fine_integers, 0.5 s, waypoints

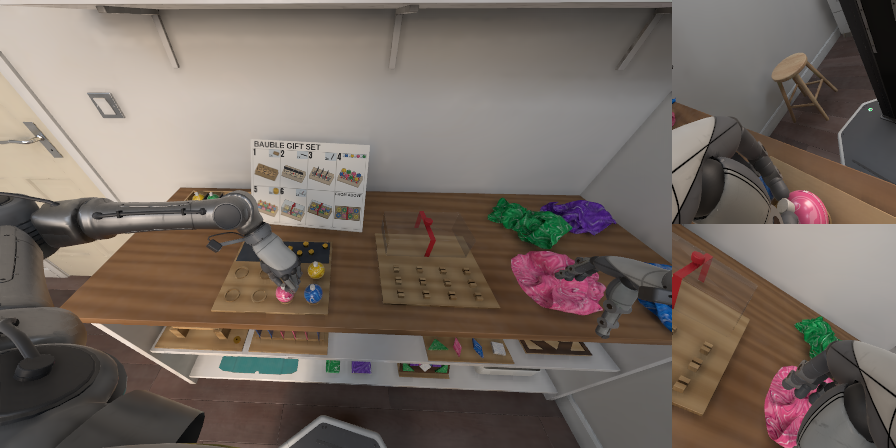R 478 -401 958, 0 0 -100, 100 0 0, 104, tips 9 -10 133, 25 112 135, 6 113 135, -11 113 131. L 418 230 858, 0 0 -100, 32 95 0, 3, tips 17 -37 122, 19 -65 124, 7 -47 80, -11 -44 71. Base. Head 14 42. Camera 135 20 1373, 72 18 -67, 24 -97 0
47762,-40057,95847,-22206,-22212,40,10370,876,-1000,13306,2487,11226,13491,650,11269,13534,-1137,11310,13134,41771,23047,85767,5103,30988,-59,278,1741,-3691,12230,1888,-6509,12386,708,-4668,7983,-1066,-4356,7121,0,0,0,2441,7325

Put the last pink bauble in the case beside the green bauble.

47761,-40074,95838,-22207,-22214,47,10370,876,-993,13309,2491,11221,13493,655,11266,13535,-1140,11305,13136,42260,23667,88084,4063,31160,-55,0,1826,-4521,11966,1967,-5791,12144,712,-4663,7677,-1066,-4356,6821,-1,-7,1,2444,7325
